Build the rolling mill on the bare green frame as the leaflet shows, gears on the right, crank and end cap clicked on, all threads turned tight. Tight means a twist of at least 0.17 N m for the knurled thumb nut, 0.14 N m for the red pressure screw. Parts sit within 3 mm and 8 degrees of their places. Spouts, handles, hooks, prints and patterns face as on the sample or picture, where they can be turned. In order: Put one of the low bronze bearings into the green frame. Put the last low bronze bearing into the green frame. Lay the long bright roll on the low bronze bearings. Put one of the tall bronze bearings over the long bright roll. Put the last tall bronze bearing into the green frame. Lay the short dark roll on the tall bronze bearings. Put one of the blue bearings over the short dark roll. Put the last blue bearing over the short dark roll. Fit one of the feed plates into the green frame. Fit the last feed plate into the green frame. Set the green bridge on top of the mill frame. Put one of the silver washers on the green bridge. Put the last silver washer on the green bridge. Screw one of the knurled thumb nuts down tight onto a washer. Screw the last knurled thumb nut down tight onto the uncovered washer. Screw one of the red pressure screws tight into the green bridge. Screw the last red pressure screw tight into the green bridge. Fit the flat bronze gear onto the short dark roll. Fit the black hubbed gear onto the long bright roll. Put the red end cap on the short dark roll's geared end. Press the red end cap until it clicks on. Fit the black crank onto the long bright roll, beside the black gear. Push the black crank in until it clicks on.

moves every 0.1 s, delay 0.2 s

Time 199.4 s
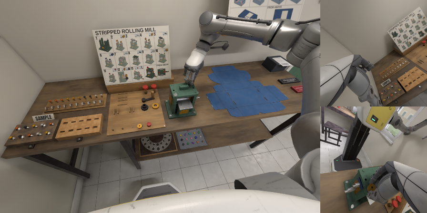C551 R544607377501600500427501431016t516534634i526567636m506565634r489543567e608540331 L360539304500600500516500401104t509510633i525388635m506387635r489387631e347547214 E491551

R503500498500557500500t502522492r500501497
R502500497501551501500t502522492r500501497e523476473
R502500498501544501500t502522492e514475479
R502500498501539501500t501522492r500501498
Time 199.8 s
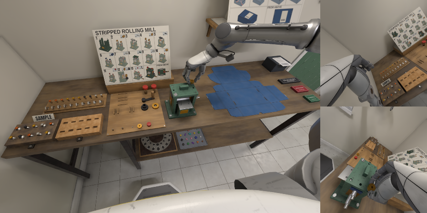C551 R544607378501600499400501505016t516534634i526567636m506565634r489544563e623532319 L360539304500600500516500401104t509510633i525388635m506387635r489387631e347547215 E491551

R501500497501537500500t501522492i498486495e509494488
R500500496501536500500t501521493r500501499e512514491
R500500497501536501500t501521493r500502499e513530494
R500500497501543501500t501522492
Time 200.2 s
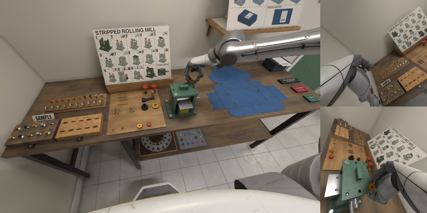C551 R544606378501600499417501556015t516534634i527567636m506565634r489545561e628525312 L360539305500600500516500401104t509510633i525388635m506387635r489387631e348546215 E491551

R500499497501552500500t501522493
R499499498501557500500t501521492
R499499499501558500500t501521492
R499499499501558500500t501522492
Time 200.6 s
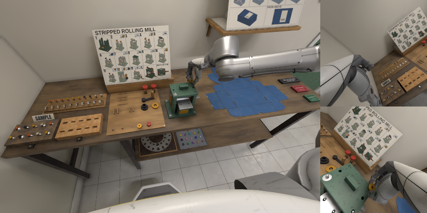C551 R544606377500600499467501594015t516535634i527567636m506565635r489547560e631535311 L360539305500600500516500401104t509510633i525388635m506387635r489387631e347546215 E491551

R499499499501556499500t501522493e457506538
R499499499501539499500t501522493
R499498499501518498500t501522492m500493497e482495514
R500498500501505499500t501522492
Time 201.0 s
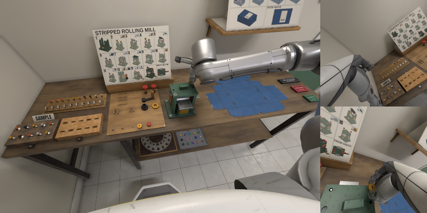C551 R544607377499600499543501590016t516534634i527567635m506565634r489547560e619541324 L360539305500600500516500401104t509510633i525388635m506387635r489387631e347547215 E491551

Rt501522492
Rt501522492
R500499500500498500500t500519494i497489497m500494498
R500499500500482500500t500508498i499495499m500497499
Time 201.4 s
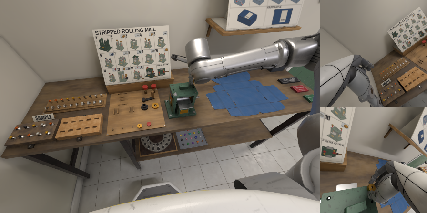C551 R544606377500600500550500586016t516534634i527567635m506565634r489547560e615539327 L360539305500600500516500401104t509510633i525388635m506387635r489387631e347546215 E491551

R500499500500461500500t500499500i501500500m500501500
R501499499501447501500i501501500e537494467
R501499499500443501500m500501500
R501499499500442501500t500500499i499501500m500501500
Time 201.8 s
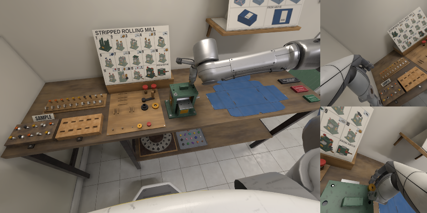C551 R544607377501600499527501596017t516533634i527567636m506565635r489547560e620539323 L360539305500600500516500401104t509510633i525388635m506387635r489387631e348546215 E491551

R501500499500442501500t500498500i499502500m500502500e517483478
R501499499500449502500t499496500i500504499m500504500
R501498499500457502500t500497500e496475498
R501498500500462501500i500502500
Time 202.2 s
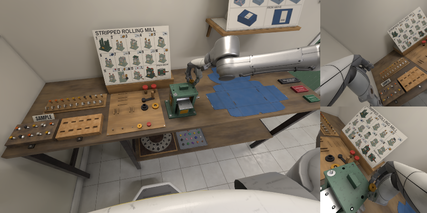C551 R544607377502600499441501581022t515531634i527570636m506569635r489547560e631534311 L360539305500600500516500401104t509510633i525388635m506387635r489387631e347546215 E491551

R501499501500463500500r500498504
R500499500500462500500t500501500i499499500m501500500r500499505e491514514
R500499499500461500500i499499500m501501500r500499506
R501500498499456500500r500499506
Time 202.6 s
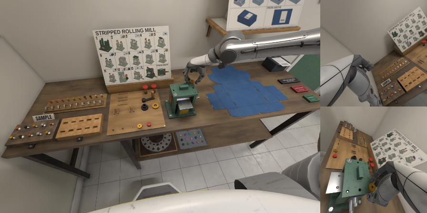C551 R544607378501600500408501538027t515529634i527573636m506571635r489546562e628526312 L360540305500600500516500401104t509510633i525388635m506387635r489387631e348547215 E491551

R501499498499449500500r500499505
R500499498499444500500r500499504
R500500498499442499500i500499500r500499502e458520536
R500500498499441499500t500503501i500495500m500497501
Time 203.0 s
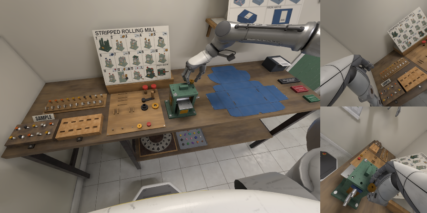C551 R544607378500600501403500475026t515530634i526572636m507572635r489544570e623535320 L360539305500600500516500401104t509510633i525388635m506387635r489387631e347546215 E491551

R500499498499442498500t501504501i500494500m500496501e451512532
R501499499499442498500t501505500i500494500m500495500
R501499499500443498500t500502500i500499500m500494500e454503524
R502500498499474498500t500504499i499496499m500499500e474491512
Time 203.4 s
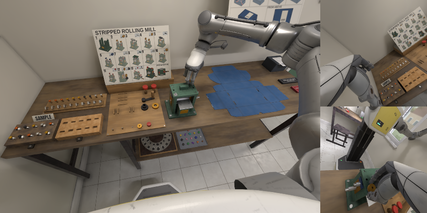C551 R544606377498600501451500413020t515532635i526568636m507568636r489544571e607542332 L360539305500600500516500401104t509510633i525388635m506387635r489387631e348546214 E491551

R503500499500517498500t501513496i498492497m500495497r500500498
R504500499500547498500t502522493i498487496m499493496r500500497
R505500498500557499500t503525491i498486495m499492496r500500497
R504500498499558500500t502524492r500500497
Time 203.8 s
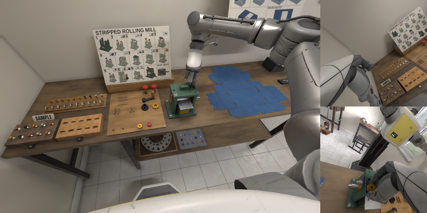C551 R544607377499600501465500406017t516533634i526568636m507565635r489544570e600540336 L360540304500600500516500401104t509510633i525388635m506387635r489387631e348547214 E491551

R504499497500558500500t502524492i497486495m500493497r500500497e543487469
R503499497500558500500t502524491r500500497e540483467
R503500497500558500500t502524491r500500497
R503500497500553501500t502523491r500501497e526477471
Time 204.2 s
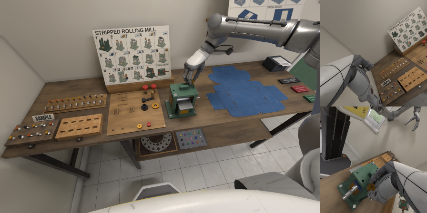C551 R544607378501600500408501461015t516534634i526568636m506564634r489544566e615537326 L360539304500600500516500401104t509510633i525388635m506387635r489387631e347547214 E491551

R502499496501545501500t502523492i498485495r500501497
R501500497501540500500t502522492
R501500497500538500500t501522492r500501498
R500500496500537501500t501522493e511508490
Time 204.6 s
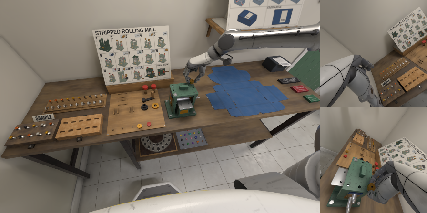C551 R544607378501600500404501529015t516535634i527568636m506564634r489545562e626528315 L360539305500600500516500401104t509510633i525388635m506387635r489387631e347546215 E491551

R499500495501537501500t501522493i496484495r499502499e513527493
R499500496501542500500t501522492e511537498
R499500497501550500500t501523492
R498499497501556500500t501522492
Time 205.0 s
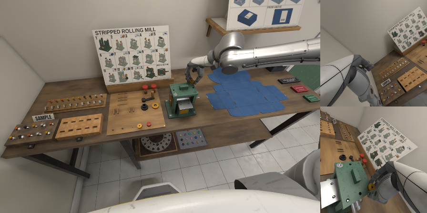C551 R544607377501600499432501573015t516535634i526568636m506564634r489546560e631530310 L360539305500600500516500401104t509510633i525388635m506387635r489387631e347546214 E491551

R498499498501559500500t501522492m500494498
R498499499501559500500t501522492
R498499499501558499500t501521493e457506539
R498499500501530499500t500511497i499493498m500497499
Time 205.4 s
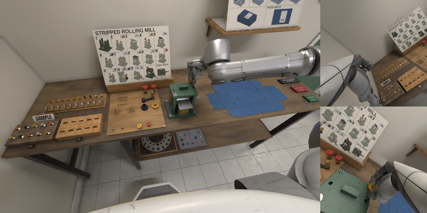C551 R544607377499600499503501600015t516535634i526568636m506564634r488547560e628541316 L360539305500600500516500401104t509510633i525388635m506387635r489387631e347546215 E491551

R498499500501486499500t500501500i500501500m500501500e504493495
R500499500501455500500t500501500
R501499499501444500500t500500499i500501500m500501500
R500499499501443500500i500501500m500501500e527489471
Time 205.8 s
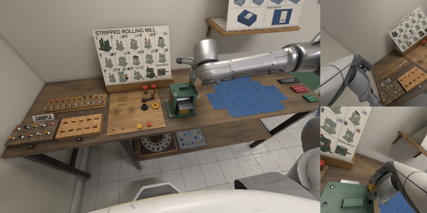C551 R544607377500600499521501598018t516533635i526569636m506565634r488547560e621541323 L360540305500600500516500401104t509510633i525388635m506387635r489387631e348546215 E491551

R500499499500444501500t500499500i500502500m500502500
R499499499500448501500t499496500i500505500m500505500e506477488
R500499499500454501500i500504500
R501498500500460501500t500498500i500502500m501503500
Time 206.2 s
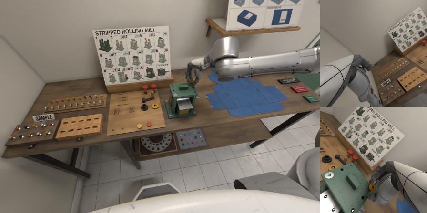C551 R544607377501600499445501584022t515532634i526571636m506568635r488547560e631536311 L360540305500600500516500401104t509510633i525388635m506387635r489387631e347547215 E491551

R502498500500462501500i500499499m501501500r500498504
R501498500500462500500i500498499r500499505e491509513
R500499499500460500500r500499506
R501500498499455500500m500501501r501499506
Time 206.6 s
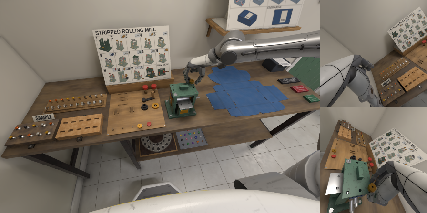C551 R544607378501600500409500541027t515529634i526573636m507571635r489545563e629528312 L360539305500600500516500401104t509510633i525388635m506387635r489387631e347546215 E491551

R500499498499449500500i500499500r501499505
R499499498499444500500r500499504
R499500499499442499500r500499502
R500500499499441499500t501504500i500497500m500496500e452516536
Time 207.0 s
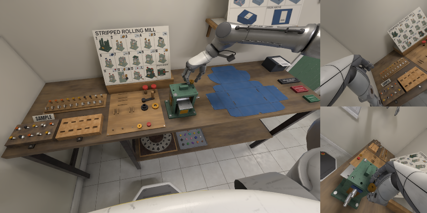C551 R544607378500600501403500477027t515529634i526572635m507572635r489544570e624537319 L360540305500600500516500401104t509510633i525388635m506387635r489387631e347547215 E491551

R501500498499441498500t501505500i500495500m500495500
R501499498499442498500t501505500m500494500
R501499498499443498500t501504500m500497500e454503523
R502500498499470498500t500506498i499497499m500499499e471491514
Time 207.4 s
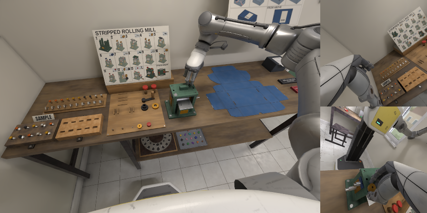C551 R544607377499600501450500413020t516532634i526569636m507568636r489543571e608543332 L360540305500600500516500401104t509510633i525388635m506387635r489387631e348547214 E491551

R503499499500513498500t501514495i498493497m500496497r500500497
R504499498500545498500t502522492i498489496m500492496
R504499498500556499500t502520493i498490497m500493497r500500497
R503499498500558499500t502521493i498489497m500492497r500500497
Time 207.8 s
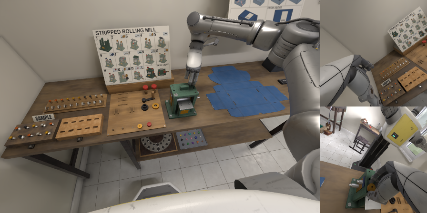C551 R544607377499600500467500406017t516534634i526568635m507566635r489543570e600542336 L360540304500600500516500401104t509510633i525388635m506387635r489387631e348547214 E491551

R503499497500558500500t502521493r500500497e543489470
R503499497500558501500t501521493r500500497
R503499497500558500500t502521493r500501497e535478467
R502499497500554500500t501521493r500501497
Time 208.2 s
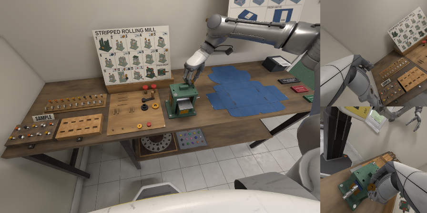C551 R544607378501600500409501459016t516534634i526568635m507566635r489543566e615539326 L360539304500600500516500401104t509510633i525388635m506387635r489387631e347547214 E491551

R502499497501547501500t501521493r500501497
R501499497501542501500t501520493
R501499497501539500500t501520493r500501498
R500499497501538500500t501520493e511508490
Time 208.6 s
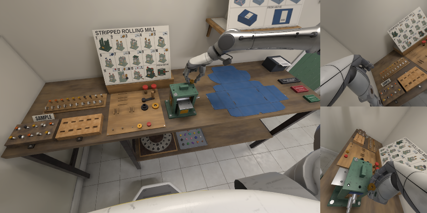C551 R544607378501600500404501529016t516535634i526569635m507566635r489545562e627530315 L360539305500600500516500401104t509510633i525388635m506387635r489387631e347546215 E491551

R500499497501538500500t501520493r500502499
R500500497501544501500t501520493
R499499497501552501500t501520493
R499499498501557500500t501520493
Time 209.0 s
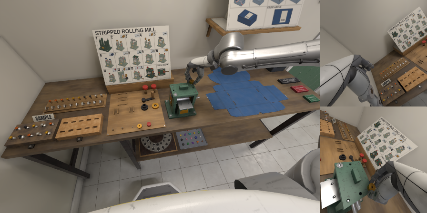C551 R544607377501600499433501574016t516535634i526569635m507566635r489546560e631531310 L360539305500600500516500401104t509510633i525388635m506387635r489387631e347546215 E491551

R499499499501558500500t501520493
R498499499501558499500t501520493e466512536
R499499500501557499500t501520493
R499498500501542499500t501520493
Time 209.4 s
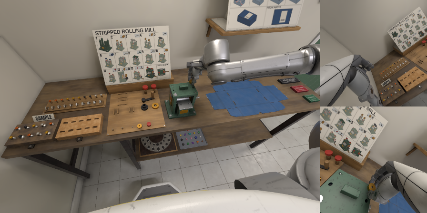C551 R544607377499600499504501600016t516535634i526569635m507566635r489547560e627539316 L360539305500600500516500401104t509510633i525388635m506387635r489387631e347546215 E491551

R499498500501521499500t501521493m499493497
Rt501521493
Rt501521492
R500498500501499499500t500519494i499490497
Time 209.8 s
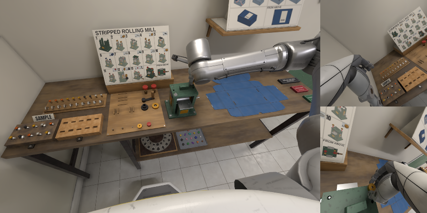C551 R544607377499600500550501587016t516535634i525568635m506566635r489547560e616542326 L360539305500600500516500401104t509510633i525388635m506387635r489387631e348546215 E491551

R500499500501484500500t500509498i499495499m500497499e509496492
R500499500500463500500t500499500i499500500m501500500
R501499500500448501500i500501500m500501500
R501499499500443501500i500501500m500501500e535492466
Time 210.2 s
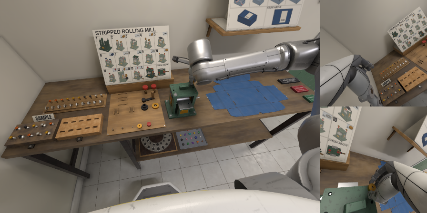C551 R544607377500600500537500593017t516534634i526568635m506566635r489547560e617541326 L360539305500600500516500401104t509510633i525388635m506387635r489387631e348546215 E491551

R501499499501443501500t500500499i500501500m500501500
R501499499501444501500t500499500i500502500m500502500
R500499499500449501500t500497500i500503500m500503500e505476489
R501498500500456501500
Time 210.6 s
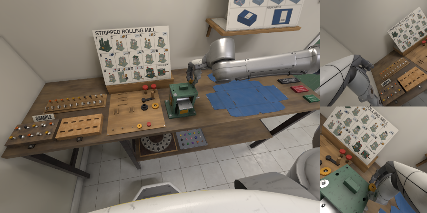C551 R544607377501600499460501592021t516532634i525570636m506568635r489547560e629538313 L360539305500600500516500401104t509510633i525388635m506387635r489387631e347546215 E491551

R501497501500461501500t500499500i500500499
R501498500500462501500i500499500m500501500r500498504
R501499500500462501500t500499500m501501500r500497507e491510513
R500499499500461500500t500499500r500497507
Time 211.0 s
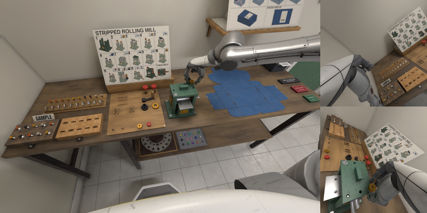C551 R544607377501600500414501552025t515530634i525572635m506571635r489547560e630529311 L360539305500600500516500401104t509510633i525388635m506387635r489387631e347546215 E491551

R501500498499456500500r500499506
R500499498499449500500r500500504
R499499498499444500500
R499499498499442499500t500499500i500499499r500500502
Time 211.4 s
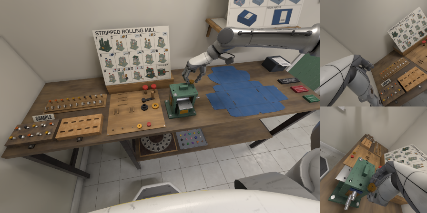C551 R544607378500600501400500496026t515529634i525572636m507571635r489543569e626534316 L360539305500600500516500401104t509510633i525388635m506387635r489387631e347547215 E491551

R500500499499442498500t500503500i500495499m500497500e453517535
R501500498499442498500t501504500i500495500m500495500
R501499498499442498500e451507528
R501499499499442498500t500503500i500502500m500498500e453503523
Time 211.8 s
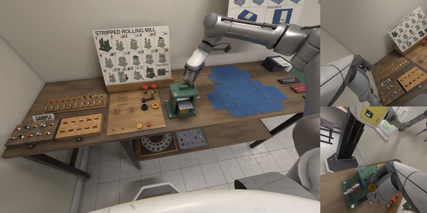C551 R544607377499600501433500425023t515530634i526569635m507570635r489544572e612542329 L360540305500600500516500401104t509510633i525388635m506387635r489387631e347547214 E491551

R502499499499470498500t500504499i500497499r500500499e472491512
R503500498500513498500t501512497i499492498m500496498r500500497
R504499498500545498500t502520493i498487496m499491495
R504500498500556499500t501518494i498489497m499492496r500500497
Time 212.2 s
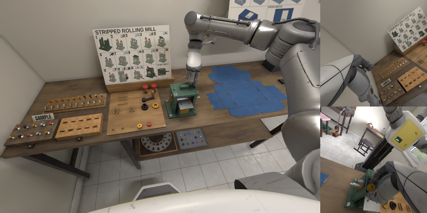C551 R544606377498600500485499401020t516532634i526570635m507567635r489544571e598542337 L360539304500600500516500401104t509510633i525388635m506387635r489387631e348546214 E491551

R504500498500558500500t502520493m500492497r500500497
R503499498500558500500t501519493i498489496m500493497r500500497e544490469
R503499497500558500500t501519493r500500497
R503499497500558500500t501519494r500501497e535478467
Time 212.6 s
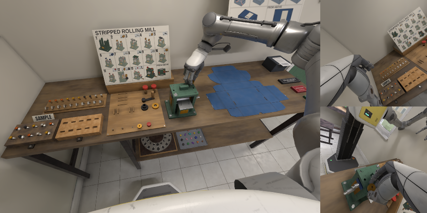C551 R544607377500600501419501441016t516534633i526568635m507565634r489544567e611540329 L360539304500600500516500401104t509510633i525388635m506387635r489387631e347547214 E491551

R502499497500554501500t501519494r500501497
R502499497501547501500t501519494r500501497
R502500498501542501500t501519493
R501500497501539500500t501518494r500501498
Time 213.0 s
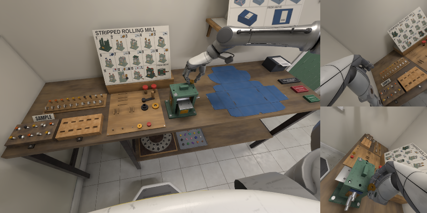C551 R544607378501600499401501514016t516534633i526568635m506565634r489545563e625532317 L360539305500600500516500401104t509510633i525388635m506387635r489387631e347547215 E491551

R500499497500538500500t501518494e511507490
R500500497501539501500t500518494r500501499
R500500497501544501500t500518494
R499499497501551500500t500518493
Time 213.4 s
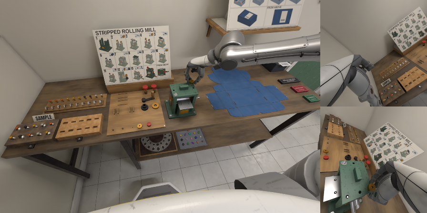C551 R544607377501600499423502564016t516535633i526568635m506566634r489546561e630529311 L360539305500600500516500401104t509510633i525388635m506387635r489387631e348546215 E491551

R499499498501557500500t500518494
R499499499501558500500t500518494e475516529
R499499499501558500500t500518494
R499499499501557499500t500516495i498489497m500493498e457508538
